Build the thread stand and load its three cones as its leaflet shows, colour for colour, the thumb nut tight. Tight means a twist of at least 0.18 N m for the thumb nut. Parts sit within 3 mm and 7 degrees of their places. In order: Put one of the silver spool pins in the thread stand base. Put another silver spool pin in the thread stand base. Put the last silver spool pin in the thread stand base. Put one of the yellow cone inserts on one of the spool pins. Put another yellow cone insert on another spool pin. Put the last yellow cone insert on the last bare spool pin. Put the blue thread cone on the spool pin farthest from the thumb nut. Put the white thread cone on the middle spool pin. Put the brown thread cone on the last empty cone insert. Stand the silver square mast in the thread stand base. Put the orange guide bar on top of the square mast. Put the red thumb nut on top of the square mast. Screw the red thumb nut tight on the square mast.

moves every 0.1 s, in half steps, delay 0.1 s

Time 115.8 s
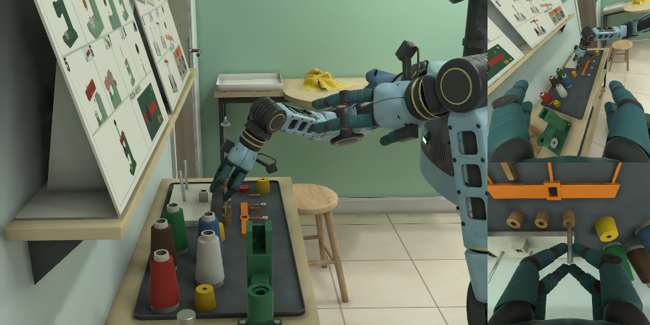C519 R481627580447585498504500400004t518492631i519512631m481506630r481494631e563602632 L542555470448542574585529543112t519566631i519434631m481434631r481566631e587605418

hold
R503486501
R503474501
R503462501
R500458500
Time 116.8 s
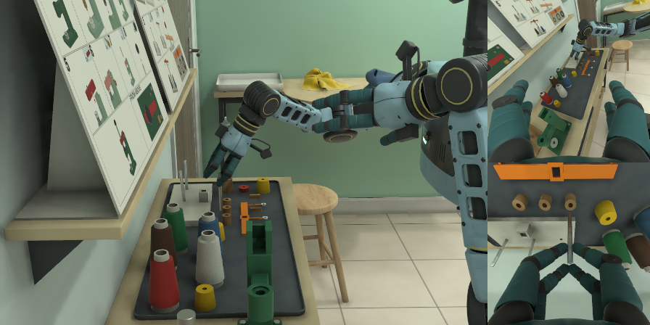C519 R476618581447585498504500400003t518492631i519512631m481506630r481494631e559599631 L542555470448542574585529543112t519566631i519434631m481434631r481566631e587605418

R376506528
R390512525
R414518521499500503500
R447516513
R474510510
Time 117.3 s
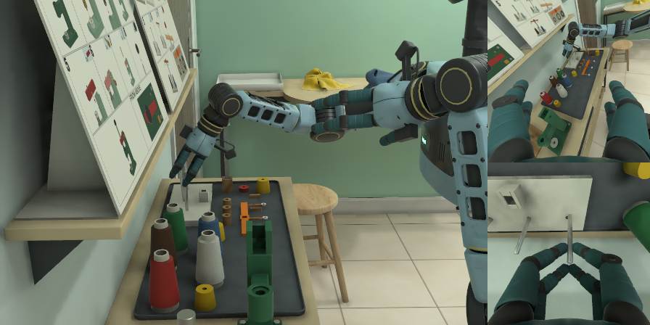C519 R455620586447585497504499400003t518492631i519512631m481506630r481494631e550595622 L542555470448543574585529543112t519566631i519434631m481434631r481566631e587605418

hold
hold
hold
hold
hold
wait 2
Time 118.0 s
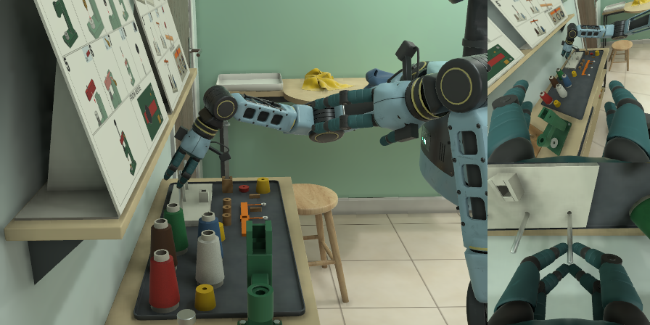C519 R452621587446584497504499400003t518492631i519512631m481506630r481494631e549595620 L542555470448542574585529543112t519566631i519434631m481434631r481566631e587605418

R502502499502500499500
R501506497504500499500
R501510497
R502514499
hold
hold
